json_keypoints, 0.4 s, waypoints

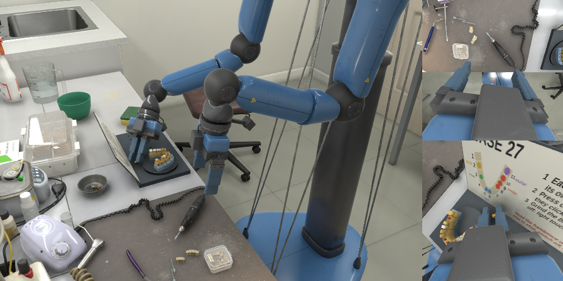R 560 -171 34, 52 49 -70, 68 -73 0, 16. L 482 157 164, 17 -3 -98, -19 -98 0, 94. Base. Camera 795 811 716, -38 -76 -53, -89 45 -1
{"right": {"points": [497.2, -229.9, 117.4, 547.7, -158.1, 33.6, 572.1, -184.2, 33.5]}, "left": {"points": [461.7, 161.0, 282.1, 471.5, 101.2, 163.8, 493.2, 213.2, 164.0]}, "base": [0.0, 0.0, 0.000]}

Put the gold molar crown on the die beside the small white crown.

{"right": {"points": [498.5, -230.9, 117.7, 552.9, -164.0, 33.6, 566.8, -178.5, 33.5]}, "left": {"points": [461.9, 161.6, 282.0, 471.6, 101.6, 163.8, 493.1, 213.6, 163.7]}, "base": [0.1, 0.1, 0.000]}
